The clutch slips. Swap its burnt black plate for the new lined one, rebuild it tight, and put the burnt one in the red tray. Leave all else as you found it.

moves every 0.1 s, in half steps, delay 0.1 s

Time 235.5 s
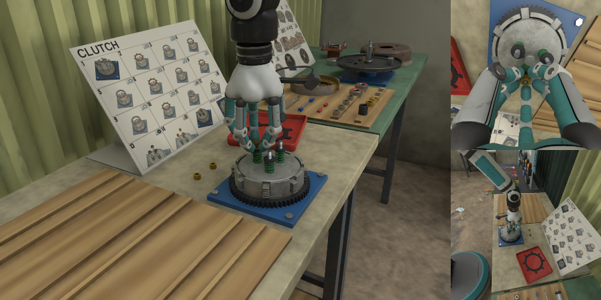C527 R510573402500600500409500458021t500482647i518494647m511515647r489515647l482494647e571437366

R503498499500394500500
R503500499502394501500
R502498501502396501500
R502498501500396500500
R502498501500396500500
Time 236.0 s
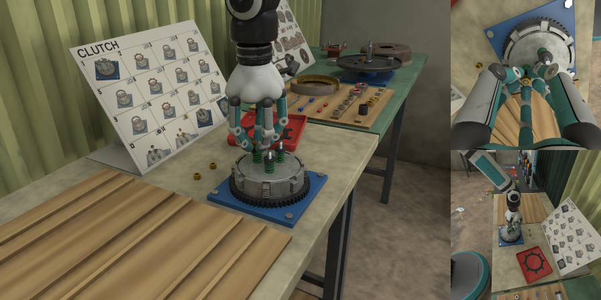C527 R510573402500600500483500402021t500482647i518494647m511515647r489515647l482494647e571437365

R502500501500396500500
R502498501500402500500
R504498499500438500500
R504498501499476502500
R502498501
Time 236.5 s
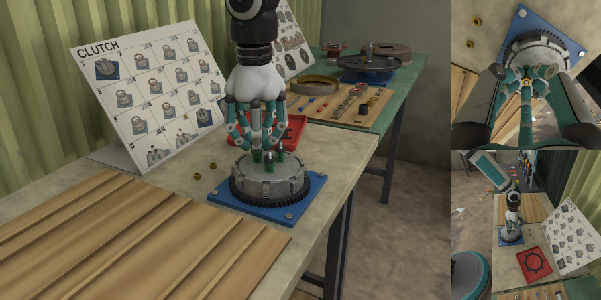C527 R510573402500600500555500416021t500482647i518494647m511515647r489515647l482494647e571437365

hold
hold
hold
R504498501500502500500t500504500i496502500m498497500r502497500l504501500
R504498501500506500500t500506500i494502500m497496500r503495500l506502500
R504498501500512500500t500506500m497495500
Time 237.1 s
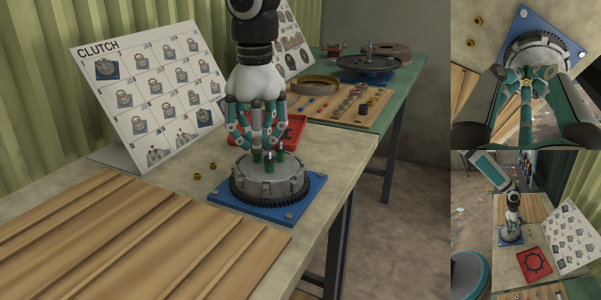C527 R510573402500600500555500416018t500484647i516495647m510514647r490514647l484495647e571437366

R504500501500518500500t500506499i494502499m497495499r503495499l506502499
R504500501500538500500t500502499i497501499m499498499r502498499l503501499
R503500499500558500500t500507496i490504494m494492494r506491494l510503494
R503500499500582500500t500513492i483506489m489486489r511485489l518505489
R503500499500600500500t500516490i479508485m486482486r513481485l522506485
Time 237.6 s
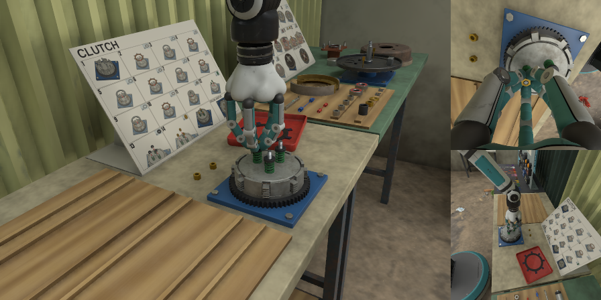C527 R510573402500600500522500403011t500487647i512495647m508511647r492511647l488496647e571437366

R503498499500606500500
R503498499500608500500m486484487l520506486
R503498499498608499500r514483486
R502498501498610499500
R502498501500610500500
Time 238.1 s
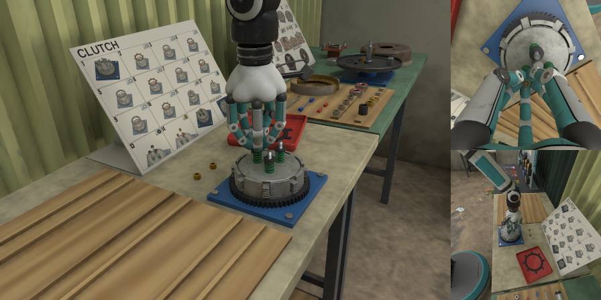C527 R511574403500600500431500427009t500488646i511496646m509510646r491510647l488496647e571437366

R503496499500608500500
R503496499500608500500
R502498501500608500500
R502498501500608500500m485485486
R502498501500610500500
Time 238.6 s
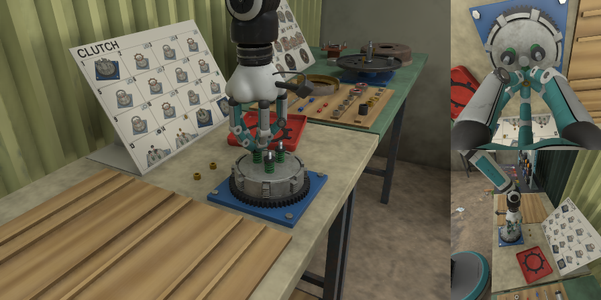C527 R511574402500600500402500519009t500489646i511496646m509510646r492510647l489496646e571437366

R502498501500610500500
R502498501500608500500m484486486r515484485
R502498501500608500500
R502498501500610500500
R502496501502610501500
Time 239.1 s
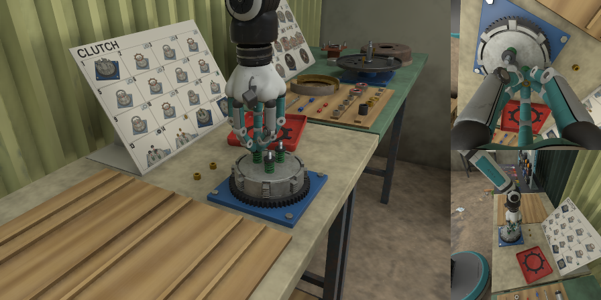C527 R511574402501600500463501593009t500489646i511496646m508510646r492510646l489496646e570437366

R502496501502608501500
R502498501499608502500
R504498501499608502500
R504496501500608500500
R504498501500608500500r515484486
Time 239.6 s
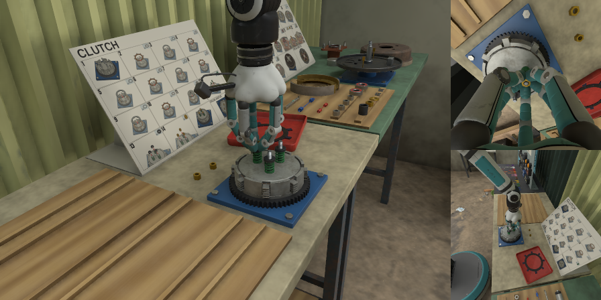C527 R510574402500600500558500581009t500489646i511496646m508511646r492510646l489496646e571437366

R504498501500610500500
R504496501500610500500
R504498501500608500500
R504498501500608500500
R504496499500580500500
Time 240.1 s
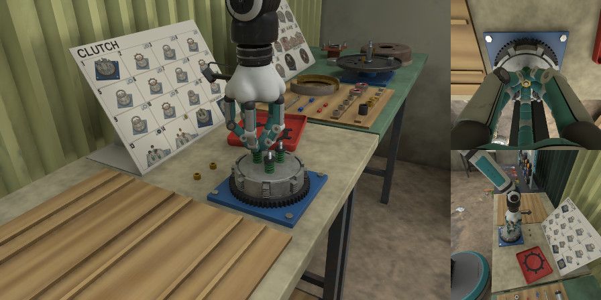C527 R510574402500600500600500495009t500489646i511496646m508511646r492510646l489496646e571437366

R504498499500538500500m483486486r516485486
hold
hold
Rt500514491i482508487m486485487r515485487l519507487
R504496499500498500500t500507497i491504495m492493495r507492495l509503495
R504496499500494500500t500499500i499500500m500499500r500499500l501500500
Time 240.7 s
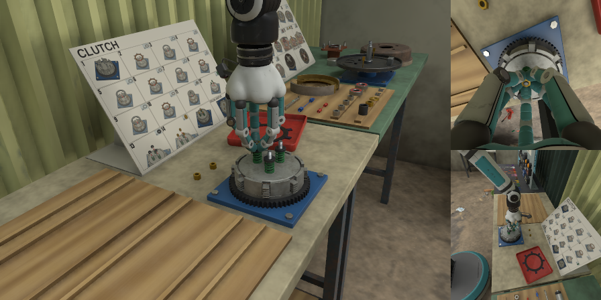C527 R510574402500600500595500468010t500488646i511496646m508511646r492511646l488496646e571437366

R504498499500490500500i501500500m500501500r499500500l500499500
R504498501500484500500r500501499l500500499
R502500501500468500500t500500499i500500499m500501499r500501499l500500499
R502498501500450500500t500499499i501500499m501501499r500501499l499500499
R503498499500426500500t500496499i504499499m503503499r498504499l496500499
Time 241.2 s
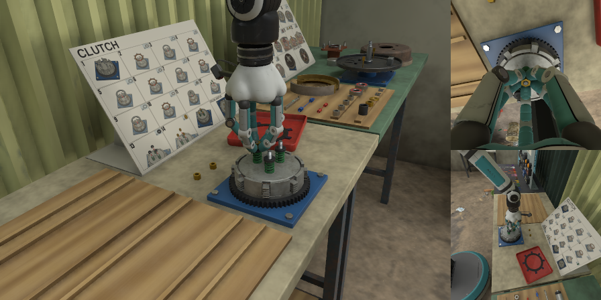C527 R510574402500600500599500486014t500486647i513495647m509512646r491513646l486495647e571437366

R503498499500406500500i504498499m502503500r498503500
R502498501500396500500i503499500m501502501
R502498501500394500500m500500501r500500501
R502498501500396500500
R502498501500396500500t500500501
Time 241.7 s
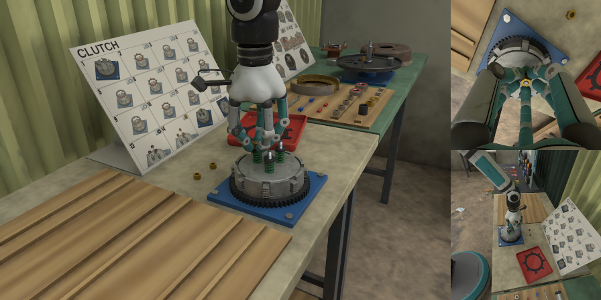C527 R510574402500600500573500568021t500482646i517494646m511515647r489515647l483495646e571437366

R502498501500394500500
R502498501500394500500
R502498501500396500500m500501500
R502498501500396500500
R504498501500396500500
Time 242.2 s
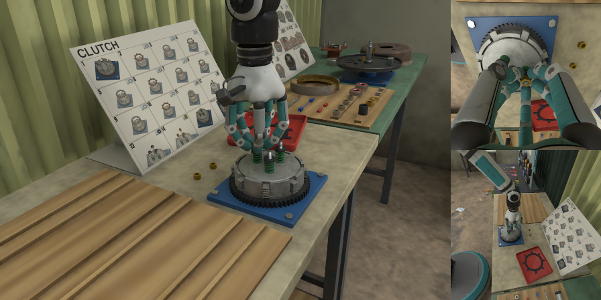C527 R510574402500600500486500599020t500482647i517494646m510515647r489515647l482495646e571437366

R504498501500394500500
R502498501500394500500
R502498501500396500500
R503498499500396500500
R503498499500396500500
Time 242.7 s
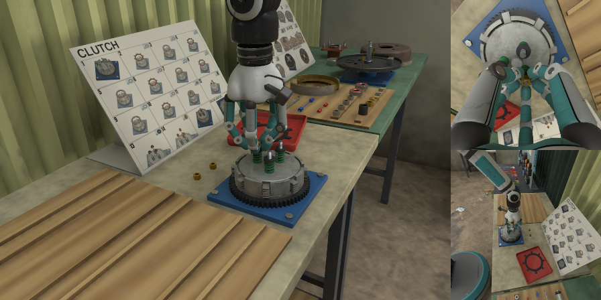C527 R510574402500600500411500545021t500482647i517494646m511515647r489515647l482495646e571437366

R502498501500394500500
R502498501500394500500
R502500501500396500500
R502498501500396500500
R502498501500396500500
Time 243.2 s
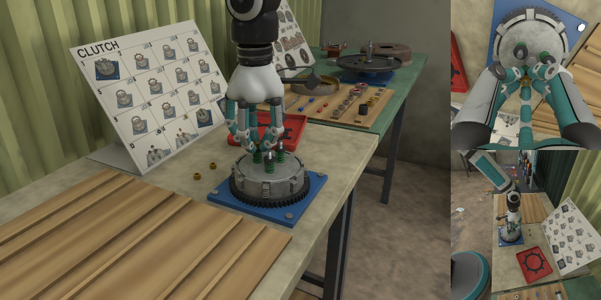C527 R510574402500600500412500452021t500482647i517494646m511515647r489515647l482495646e571437366

R502498501500396500500
R502498501500394500500
R502498501500394500500
R502498501499396502500
R503498499499396502500
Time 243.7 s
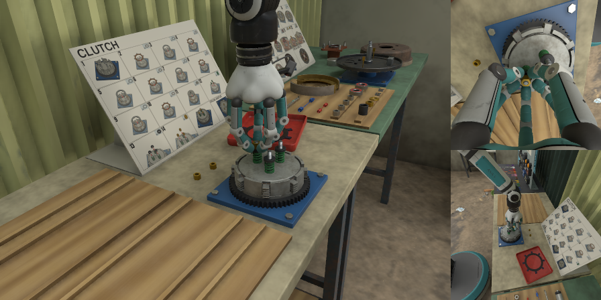C527 R510574402500600500490500400021t500482647i517494646m511515647r489515647l482495646e570437366

R504498501502394501500
R504498501502414501500
R503498499500456500500
hold
hold
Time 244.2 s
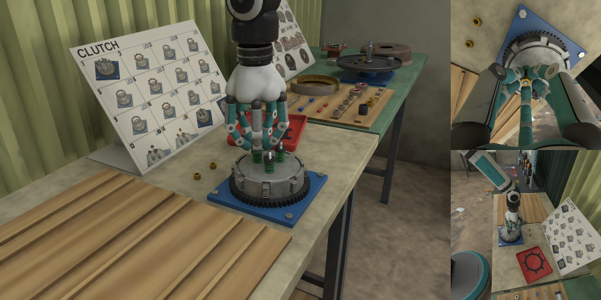C527 R510574402500600500555500417021t500482647i517494646m511515647r489515647l482495646e571437366

R502498501500500500500
Rt500504500i498501501m499497500r502497500l502500501
R502498501500502500500t500506500i496502501m497496500r503496500l504501501
R502498501500508500500t500506500i495502500m497496500r503495500
R502500501500514500500t500501500i494502500m497496500r503495500l506502500
R504500501499526502500t500500499i494502500m497495500r501499500l506502500
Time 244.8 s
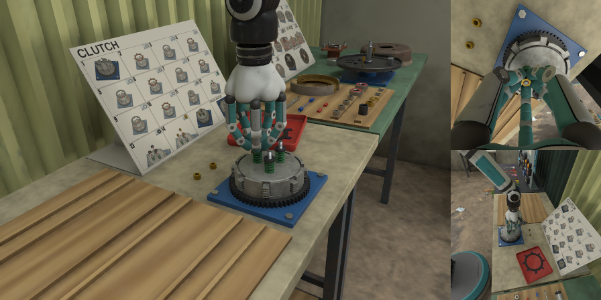C527 R510574402500600500552500415013t500486648i514495647m508512647r492512648l485495647e571437366

R504498501499546502500t500505498i496501498m498497498r503496497l504501498
R502498501500568500500t500511495i489504492m493491493r507489492l512503492
R502500501500590500500t500516491i482507486m488485487r512482486l520506485
R502498501500604500500t500517490i479507485m487483485r513480484l522506484
R502498501500608500500i480507486m487484486r512480485l521506485
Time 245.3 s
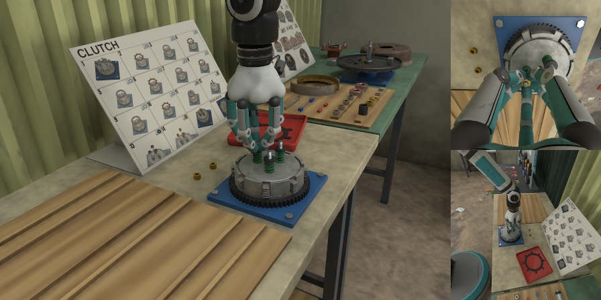C527 R510574403500600500496500400009t500488647i511496646m508510646r494512647l487496647e571437366

R502496501500608500500t500515491i481507487r511479485l520506486
R502496501500608500500m486485487r510479486l520507487
R502496501500608500500
R502496501500608500500
R502496501499610502500
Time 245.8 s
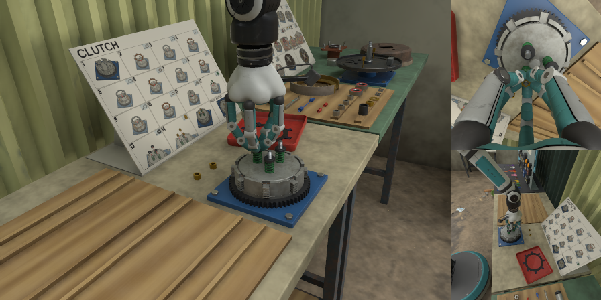C527 R511574402500600500414500449009t500488647i511496646m508510646r494512647l488495646e570437366

R502498501499610502500
R502498501500608500500r509479486l520508486
R502496501500608500500
R502496501500610500500
R502498501500610500500
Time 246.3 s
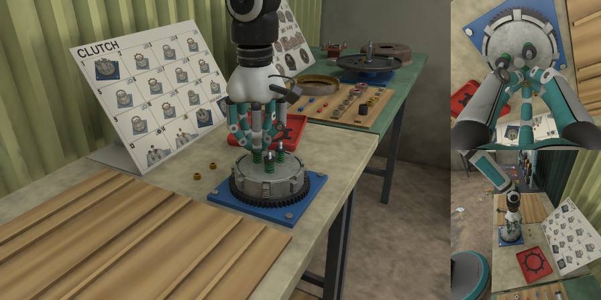C527 R510574402500600500411500545009t500488647i511496646m508510646r494512647l488495646e570437366

R502498501500608500500i482508487m485485486r508478485l520509486
R504498501499608502500
R504498501499608502500
R504496501500608500500
R504498501500610500500
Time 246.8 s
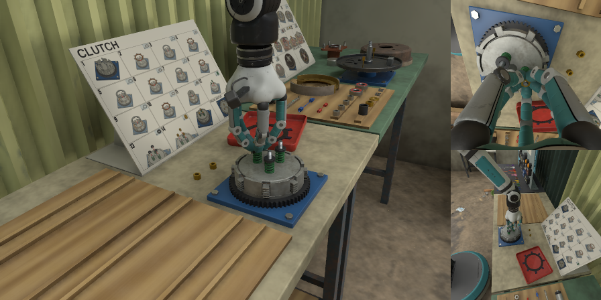C527 R510574402500600500490500599009t500488647i511496646m507510646r493511647l488495646e570437366

R504498501499610502500
R504496501499608502500
R504498501500608500500
R504498501500608500500r508477485l519510486
R504498499500610500500
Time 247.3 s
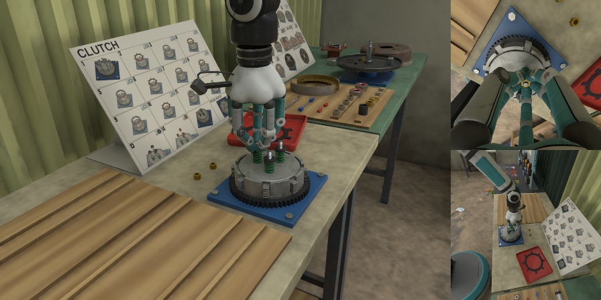C527 R510574402500600500578500562009t500488647i511496646m507510646r493511647l488496646e570437366

R504498499500610500500
R504498499500608500500
R504498499500600500500
R503498499500564500500
R503498499500524500500
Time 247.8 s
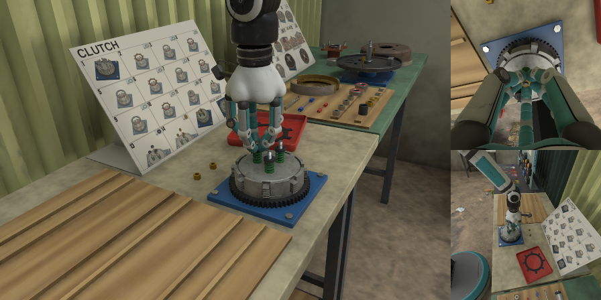C527 R510574403500600500596500473009t500488647i511496646m507510646r493511647l487496647e570437366

R503498499500504500500
Rm485486487r507476485l520509486
Rt500511494i486506491m489489491r506482489l516507490
R503498499500498500500t500504498i495502497m496496497r502493497l506503497
R503498499500496500500t500499500i501500500m501500500r500501500l499500500
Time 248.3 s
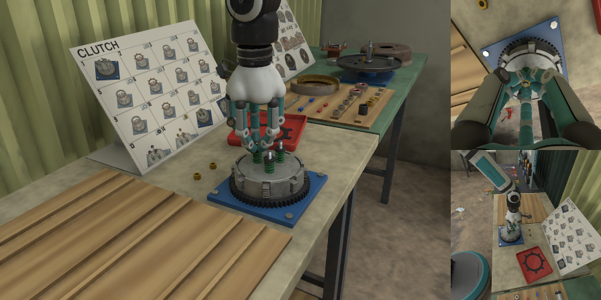C527 R510574403500600500595500469009t500488647i511497646m507510646r493511647l487496647e570437366

R503498499500492500500
R503498499500484500500t500500499m500500499r500500499
R503498499500468500500t500500499i500500499m500501499r499500499l499500499
R502498501500448500500t500498499i502499499m501502499r498502499l497499499
R502498501500424500500t500495500i504498500m503504500r497503500l495499500
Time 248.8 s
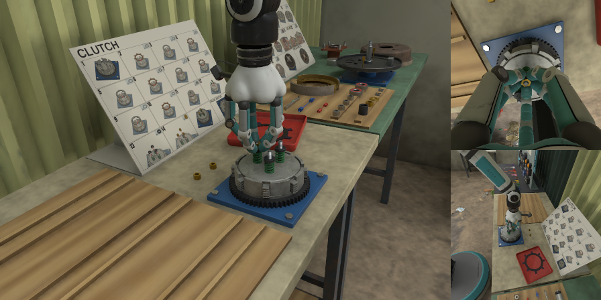C527 R510574402500600500599500486014t500485647i514496647m509512646r492513647l485495647e570437366

R502498501500406500500i505498499l497499500
R502498501500398500500i503499500m501502501r498501500
R502498501500396500500t500499500
R502498501499396502500t500501500i500500501
R502498501499396502500
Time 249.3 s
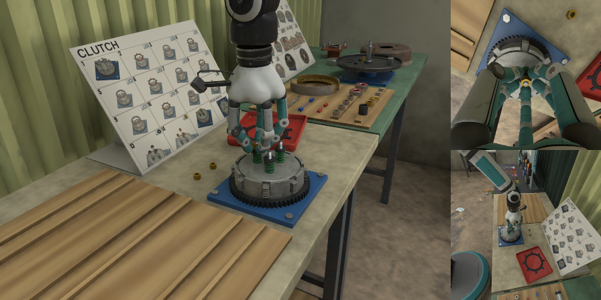C527 R510574402500600500573500568022t500481647i518494646m511515647r489515646l482494646e570437366

R504498501500394500500
R504498501500394500500
R502498501500396500500
R502498501500396500500
R503498499500394500500
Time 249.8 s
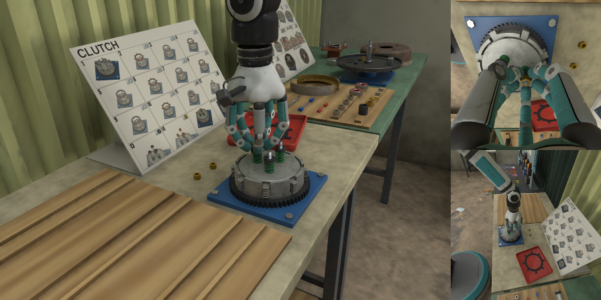C527 R510574403500600500486500599021t500482647i518494647m511515647r489515646l482494646e570437366

R503498499500394500500
R502498501500396500500
R502498501500396500500
R502498501500396500500
R502498501500396500500
